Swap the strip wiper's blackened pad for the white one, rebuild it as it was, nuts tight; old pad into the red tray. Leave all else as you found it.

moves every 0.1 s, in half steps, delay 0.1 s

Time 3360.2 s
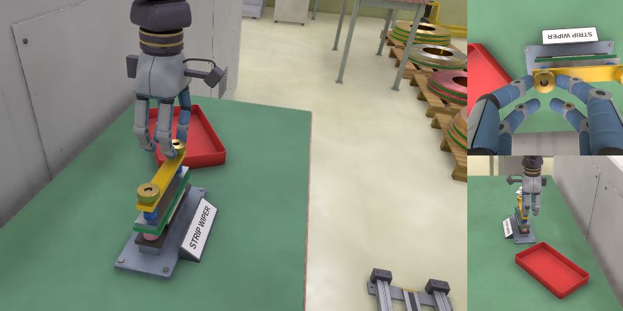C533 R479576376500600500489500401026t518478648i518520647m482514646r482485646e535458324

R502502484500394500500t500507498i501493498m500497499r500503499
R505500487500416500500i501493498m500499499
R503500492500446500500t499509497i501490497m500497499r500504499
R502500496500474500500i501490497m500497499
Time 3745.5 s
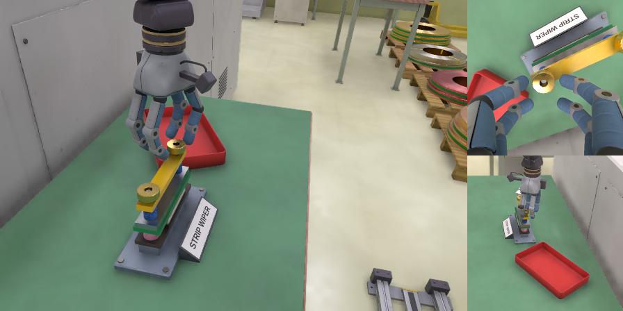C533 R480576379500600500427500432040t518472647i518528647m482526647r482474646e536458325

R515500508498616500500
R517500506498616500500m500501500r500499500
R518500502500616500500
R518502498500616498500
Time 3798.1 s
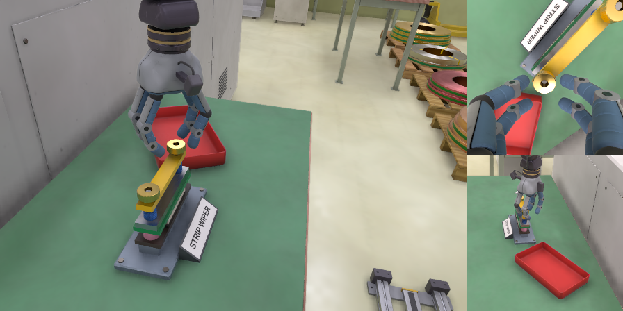C533 R482576380500600500408500462040t519472647i518528647m482527646r482473646e536458326

R516500502500606500500
R516500498498606500500
R516500496498606500500
R513500492500606500500
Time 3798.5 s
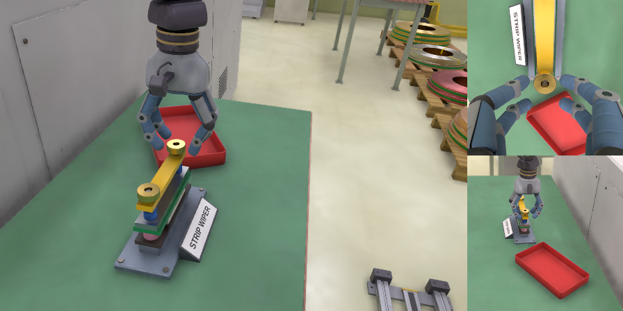C533 R485576380500600500406500534040t519472647i518528647m482528646r482472646e538457325

R511500489500606500500
R509500487500606500500
R509500487498606500500
R507502489498584500500
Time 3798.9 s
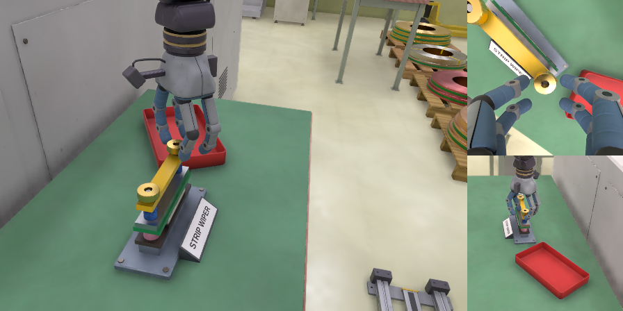C533 R487576378500600500454500589040t519472647i518528647m482528646r482472646e540456324

R503500494500544500500
hold
hold
R500500500500500500500
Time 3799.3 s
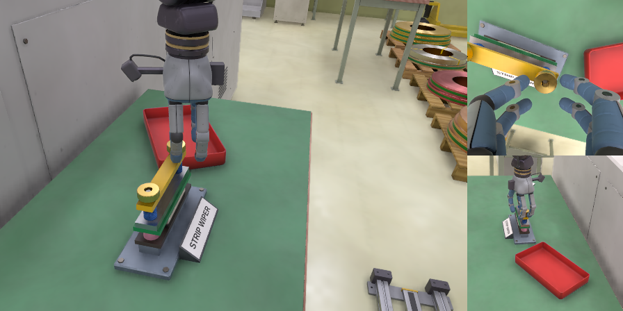C533 R488576376500600500482500598040t519472647i518528647m482528646r482472646e540455323

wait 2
Rt500504499i500496499m500497500r500503500
Rt500506499i500495499m500493500r500506500
Rt500506500i500495500m500490500r500504500
Rt500504500i500496500m500495500r500504500
Rt500504500i500496500m500495500r500504500
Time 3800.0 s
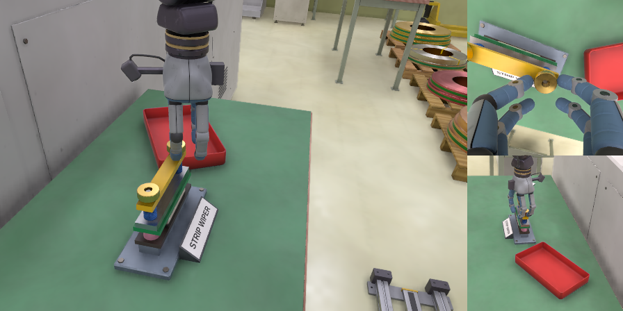C533 R488576376500600500481500598029t519478647i518523646m482520646r482477646e540455323

Rt500504500i500495500m500498500r500504500
Rt499500500i500499500m500499500r500500501
Rt500504498i500493498m500494498r500505498
Rt500508497i500487496m500488496r500511496
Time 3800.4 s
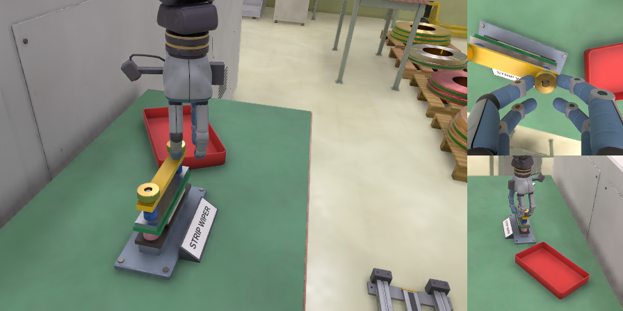C533 R488576377500600500481500598027t518480646i518522647m482518646r482480646e540455323

Rt500511496i500483494m500485494r500515494
R500500502500494500500r500511496
R500500502500486500500t500512496i500482494m500493497r500507498
R498500504500470500500m500496499
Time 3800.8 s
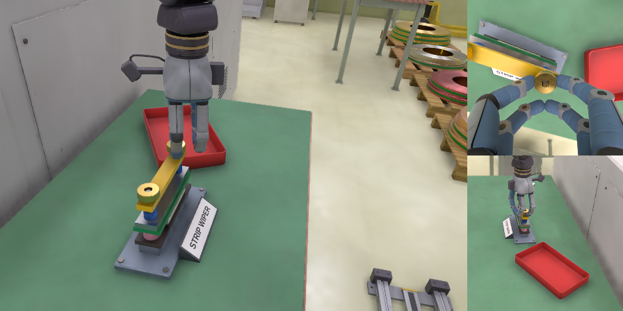C533 R488576377500600500477500597024t519481646i518521646m482505641r482492642e540455323

R497500506500450500500
R495500511500426500500i500483494m500497499
R493498513500408500500t499510497i500484495m500498500r500502500
R491498513500396500500t499509497i500486495m500500501r500500501
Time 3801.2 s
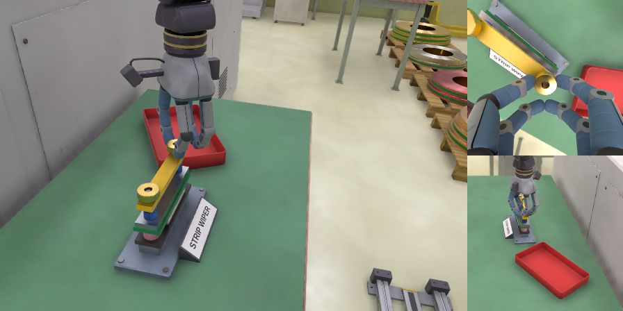C533 R487576378500600500436500577024t520481646i518521646m482505642r482492642e539456324

R487500510502392500500t499508498i500488497m500502501r500499501
R485500508502390500500t499507498i500490497m500503501r500497501
R485500508502390500500t499506498i500492498m500504501r500496501
R484500502500390500500t499504499i500495499m500506502r500493502
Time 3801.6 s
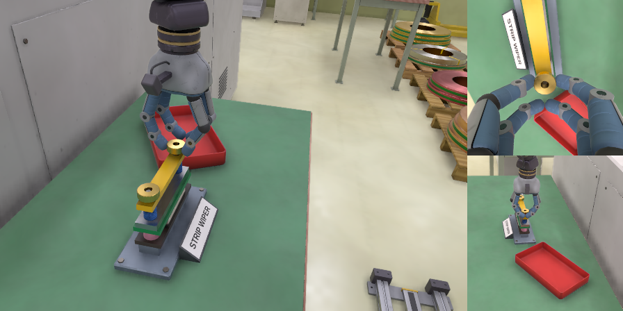C533 R484576380500600500401500512024t519480647i518521646m482508643r482490644e537458326

R482500498500390502500
R484500498500392502500
R485500494502392500500
R485500490502392500500t499506498i500494498m500499499r500501499
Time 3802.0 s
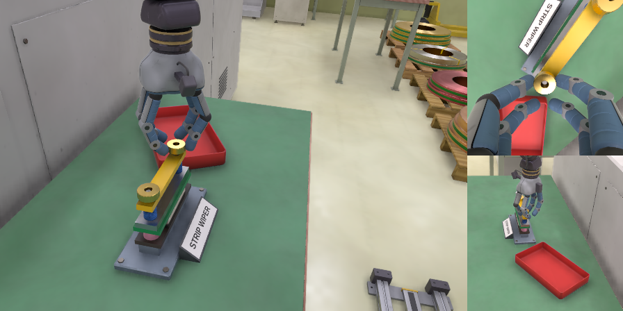C533 R481576380500600500420500440025t519480647i518521647m482513645r482484645e536458326

R488500485502390500500t500507498i500493498r500502499
R490500485500392502500m500498499
R492498485500392502500t499510497i500490497m500496499r500505499
R498500482500392500500t499510496m500495498r500505498
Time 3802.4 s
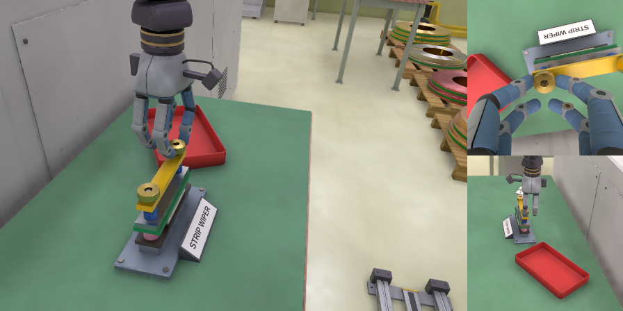C533 R479576377500600500483500402025t519479647i518520647m482511644r482487644e535458324

R500500482502392500500m500496499
R500500484500402500500t499509497i501491497m500499500r500501500
R505498487500420500500t500508498i501492498m500502501r500498501
R505500491500446500500m500502501r500498501
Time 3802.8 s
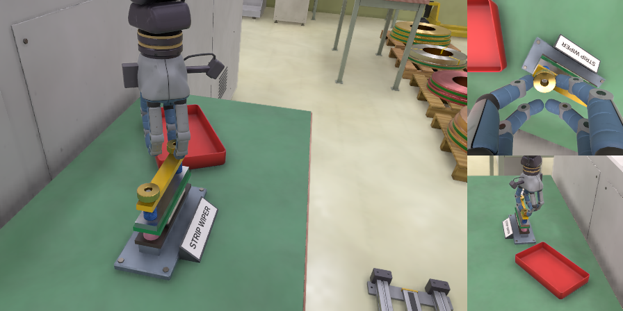C533 R479576374500600500543500410025t519479647i518521647m482507643r482490643e535457323

R504500496500474500500
R500500498500492500500t499507498i500493498m500502501r500498501
Ri501495498m500503501r500497501
Rt499505498i501496499m500504501r500496501
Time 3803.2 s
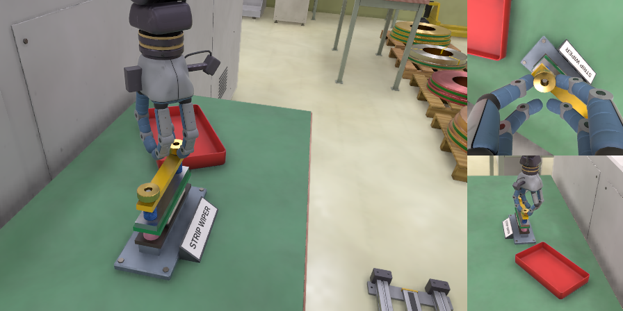C533 R480576373500600500558500419025t519480647i518520647m482510644r482488644e536457322

R500500500500504500500t500503499i500498499m500501500r500499500
R500500500500510500500t501500500i500499500m500498499r500502499
R498500502500520500500t501500500i500501500m500498499r500502499
R496500504500534500500t500499500m500499500r500501500
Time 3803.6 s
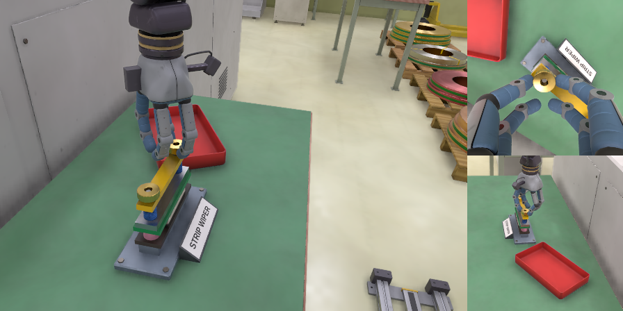C533 R479576373500600500552500415027t519478647i518521647m482510644r482487644e536457322

R497500508498560500500i500501500m500501500r500499500
R497500512498588500500t500499500i500501500m500502500r500498500
R500500516500608500500t500496499i500505500m500506500r500494500
R500500518500614500500t500492499i500508500m500514502r500488502
